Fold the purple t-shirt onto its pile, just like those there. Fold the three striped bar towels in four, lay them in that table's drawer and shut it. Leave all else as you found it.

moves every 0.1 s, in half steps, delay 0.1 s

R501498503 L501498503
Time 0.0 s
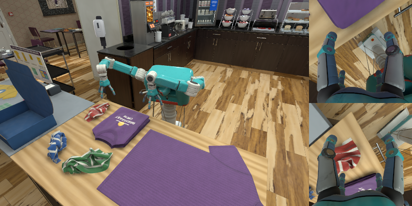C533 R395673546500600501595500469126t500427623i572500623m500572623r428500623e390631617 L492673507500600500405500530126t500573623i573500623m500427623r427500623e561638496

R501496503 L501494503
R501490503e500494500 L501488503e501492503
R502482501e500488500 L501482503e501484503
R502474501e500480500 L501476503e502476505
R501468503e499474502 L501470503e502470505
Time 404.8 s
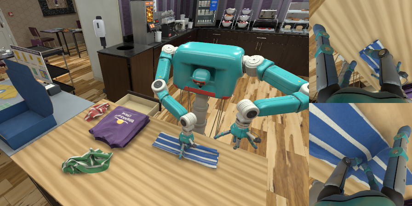C533 R542695416500600500411500545000t500496622i594500611m500510623r408500612e505625476 L598660389500600500467500405033t500523623i591500613m500477623r404500608e669598400

R499456503
R501456502
R500456500
R500456500
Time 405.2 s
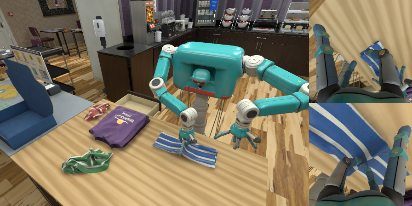C533 R542686415500600500411500545000t500496622i594500611m500510623r408500612e502621475 L598660389500600500467500405033t500523623i591500613m500477623r404500608e669598400

R501460502
R501464502
R501470502
R501478502
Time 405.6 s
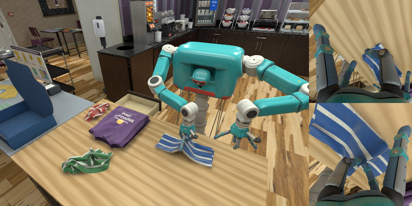C533 R542678415500600500411500545000t500496622i594500611m500510623r408500612e500618474 L598660389500600500467500405033t500523623i591500613m500477623r404500608e669598400

hold
hold
R501496502
hold
R501494502
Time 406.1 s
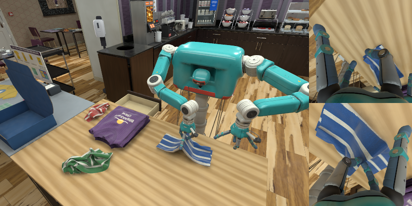C533 R542676416500600500411500545000t500496622i594500610m500510623r407500612e500618474 L598660389500600500467500405033t500523623i591500613m500477623r404500608e669598400

R501482502
R500464500
R498448501
R499438503
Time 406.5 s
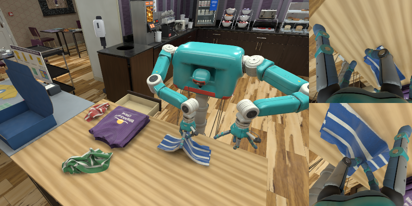C533 R542671415500600500411500545000t500496622i594500610m500510623r407500612e498614473 L598660389500600500467500405033t500523623i591500613m500477623r404500608e669598400

R499432503e493474492
R501432502e496474493
R501432502502498499500e498470492
R499432503e498468492
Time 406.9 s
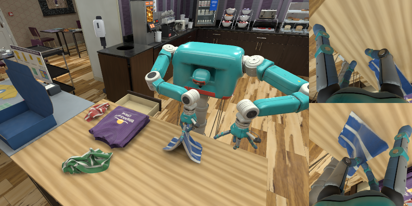C533 R542657416500600500411500545000t500496622i594500610m500510623r407500612e497608472 L598660389500600500467500405033t500523623i591500613m500477623r404500608e669598400

R499434503
R499434503e497456490
R501438502e494452494
R501444502e497456495
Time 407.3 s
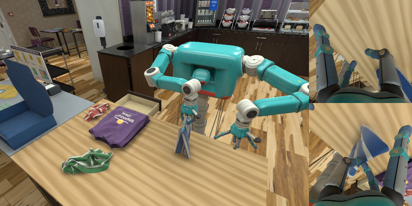C533 R542643416500600501411500545000t500496622i595500610m500510623r407500612e496599471 L598660389500600500467500405033t500523623i591500613m500477623r404500608e669598400

R501456502e500466496
R501468502e499476498
R501482502e501484497
hold
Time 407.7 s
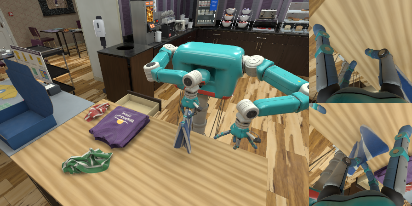C533 R542635416500600501411500545000t500496622i595500610m500510623r407500612e496593470 L598660389500600500467500405033t500523623i591500613m500477623r404500608e669598400

hold
hold
hold
hold
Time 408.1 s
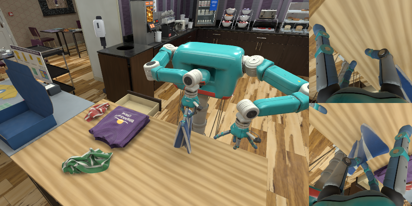C533 R542635416500600501411500545000t500496622i595500610m500510623r407500612e496593470 L598660389500600500467500405033t500523623i591500613m500477623r404500608e669598400

hold
hold
hold
hold
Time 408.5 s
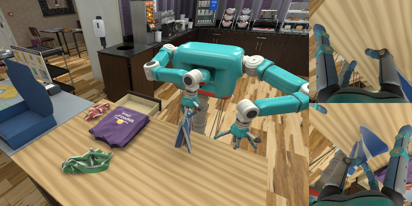C533 R542635416500600501411500545000t500496622i595500610m500510623r407500611e496593470 L598660389500600500467500405033t500523623i591500613m500477623r404500608e669598400

hold
hold
hold
hold
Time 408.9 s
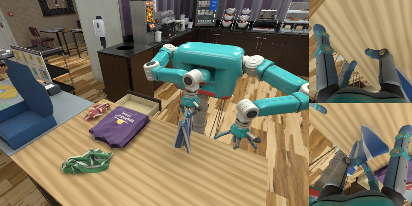C533 R542635416500600501411500545000t500496622i595500610m500510623r407500611e496593470 L598660389500600500467500405033t500523623i591500613m500477623r404500608e669598400

hold
hold
hold
hold
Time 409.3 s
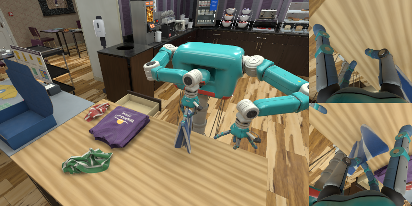C533 R542635416500600501411500545000t500496622i595500610m500510623r407500611e496593470 L598660389500600500467500405033t500523623i591500613m500477623r404500608e669598400

hold
hold
hold
hold
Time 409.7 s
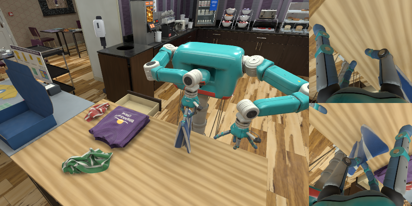C533 R542635416500600501411500545000t500496622i595500610m500510623r407500611e496593470 L598660389500600500467500405033t500523623i591500613m500477623r404500608e669598400

hold
hold
hold
hold
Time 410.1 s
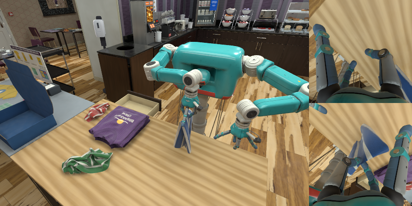C533 R542635416500600501411500545000t500496622i595500610m500510623r407500611e496593470 L598660389500600500467500405033t500523623i591500613m500477623r404500608e669598400

hold
hold
hold
hold
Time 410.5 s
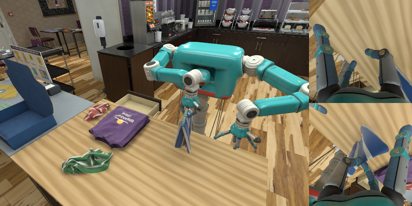C533 R542635416500600501411500545000t500496622i595500610m500510623r407500611e496593470 L598660389500600500467500405033t500523623i591500613m500477623r404500608e669598400

hold
hold
hold
hold
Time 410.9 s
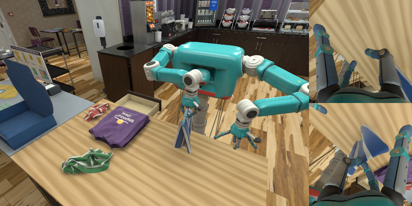C533 R542635416500600501411500545000t500496622i595500610m500510623r407500611e496593470 L598660389500600500467500405033t500523623i591500613m500477623r404500608e669598400

hold
hold
hold
hold
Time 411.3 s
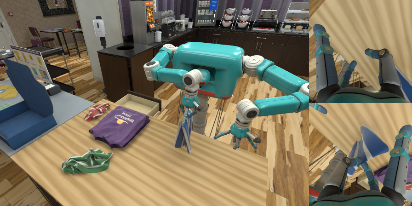C533 R542635416500600501411500545000t500496622i595500610m500510623r407500611e496593470 L598660389500600500467500405033t500523623i591500613m500477623r404500608e669598400

hold
R483488507498506501500
R466478513497512502500e464484514
R450470518496516500500e449470520
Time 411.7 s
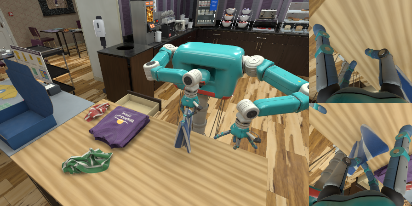C533 R539634416500600500412500548000t500496622i595500610m500510623r407500611e492592471 L598660389500600500467500405033t500523623i591500613m500477623r404500608e669598400

R441466523496518500500
R436468526496520500500
R436468526494522501500
R437472528494522501500e443476538
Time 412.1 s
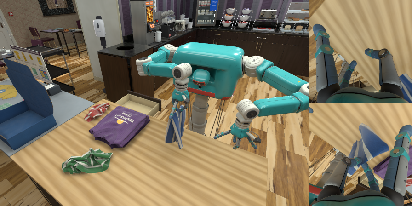C533 R526628421499600496420502559000t500496622i595500610m500510623r406500611e479588478 L598660389500600500467500405033t500523623i591500613m500477623r404500608e669599400

R438476529496522500500e445470544
R439482534496524500500
R438488537497526499500
R437486535496528498500
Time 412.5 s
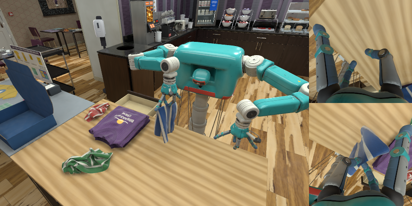C533 R513624427498600492431504573000t500496622i595500610m500510623r406500611e468583488 L598660389500600500467500405033t500523623i591500613m500477623r404500608e669598400

R438488537496530500500
R438488537496530500500
R436488538497528499500
R436490538497528499500
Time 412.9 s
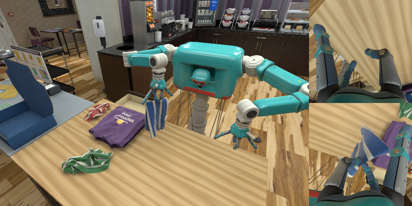C533 R499621435497599490449507586000t500496622i595500610m500510623r406500611e458583500 L598660389500600500467500405033t500523623i591500613m500477623r404500608e669598400

R436490538497530499500
R436490538496530500500
R434492539496530500500
R434492539496528500500
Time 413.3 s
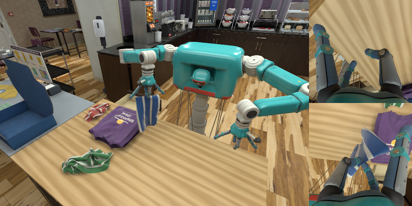C533 R484620443495599488469510595000t500496622i595500610m500510623r406500611e451582512 L598660389500600500467500405033t500523623i591500613m500477623r404500608e669598400

R436492538497528499500
R438494537497530499500
R438496537497530499500
R438494537495528499500
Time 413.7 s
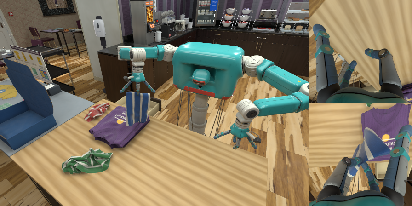C533 R470619451493599486491513599000t500496622i595500610m500510623r406500610e447582525 L598660389500600500467500405033t500523623i591500613m500477623r404500608e669598400

R438496537495528499500
R442496539497530499500
R443498541500530500500
R443498545500530500500
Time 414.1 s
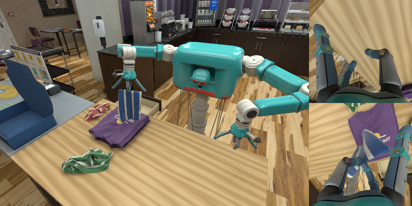C533 R457619459491598485513516598000t500496622i595500610m500510623r406500610e445580537 L598660389500600500467500405033t500523623i591500613m500477623r404500608e669598400

R444498551498530501500
R446500555498530501500
R448500558500530500500
R450502562499530498500
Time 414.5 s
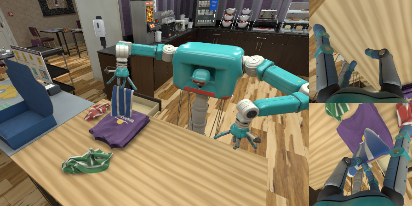C533 R444620469487598487535516592000t500496622i595500610m500510623r406500610e445578549 L598660389500600500467500405033t500523623i591500613m500477623r404500608e669598400

R451502563499530498500
R453502567500530500500
R457502569500530500500
R462502569500530500500
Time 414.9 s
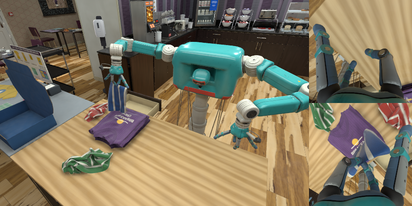C533 R434621483486598490555516582000t500496622i595500610m500510623r406500610e448575562 L598660389500600500467500405033t500523623i591500613m500477623r404500608e669598400

R463504568500530500500
R466504569499530498500
R468504568497530499500
R471504566498530501500
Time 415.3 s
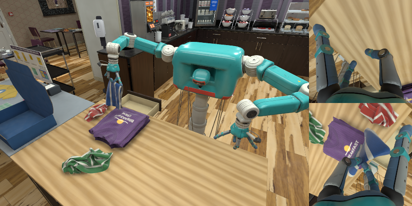C533 R426622498484598493572517567000t500496622i595500610m500510623r405500610e453569574 L598660389500600500467500405033t500523623i591500613m500477623r404500608e669598400

R476506565500530500500
R481506562499530498500
R482506560499530498500
R486510559501528497500
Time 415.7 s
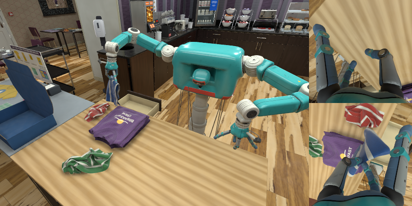C533 R421624512483599495586517549000t500496622i595500610m500510623r405500610e459564581 L598660389500600500467500405033t500523623i591500613m500477623r404500608e669598400

R487512561500528496500
R490514562498528497500
R492518565498530497500
R495522566500530496500
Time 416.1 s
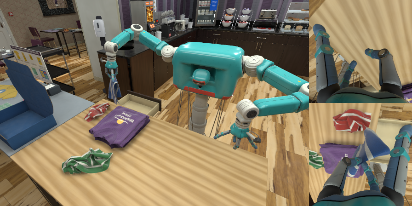C533 R418627525485599498595514529000t500496622i595500610m500510623r405500610e465559586 L598660389500600500467500405033t500523623i591500613m500477623r404500608e669598400

R497524567500528496500
R498526568498528497500
R502528571498528497500
R505530571500528496500
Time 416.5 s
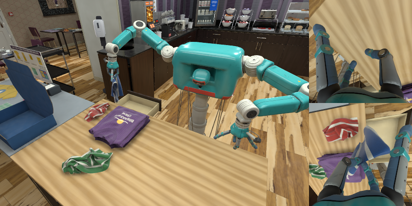C533 R417633540488599500599512507000t500496622i595500610m500509623r405500610e471554590 L598660389500600500467500405033t500523623i591500613m500477623r404500608e669598400

R508532572499530494500
R509532571499530494500
R512532572500528496500e517492513
R513532566499526498500
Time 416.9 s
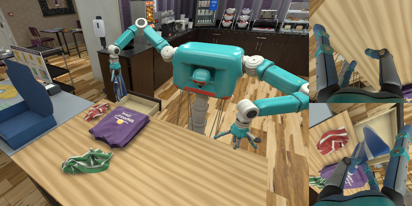C533 R419641556493600501599507485000t500496622i595500610m500509623r405500610e475551592 L598660389500600500467500405033t500523623i591500613m500477623r404500608e669598400

R516530558498522497500
R514522547500518496500
R509514532499514498500
R505506516
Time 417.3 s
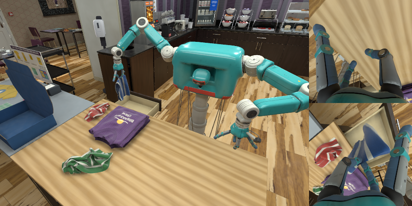C533 R422647567495600501595505469000t500496622i595500610m500509623r405500610e477550593 L598660389500600500467500405033t500523623i591500613m500477623r404500608e669598400

hold
R501498502
hold
hold
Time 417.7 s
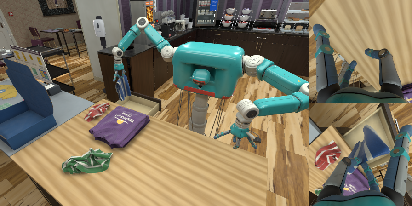C533 R423648568495600501595505468000t500496622i595500610m500509623r405500610e477550593 L598660389500600500467500405033t500523623i591500613m500477623r404500608e669598400

E493499
E472498
E440497
E406495
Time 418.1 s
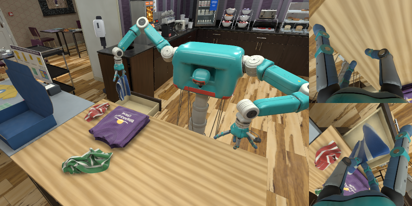C533 R423648568495600501595505468000t500496622i595500610m500509623r405500610e477550593 L598660389500600500467500405033t500523623i591500613m500477623r404500608e669598400

E379494
E363493
E360493
E371494
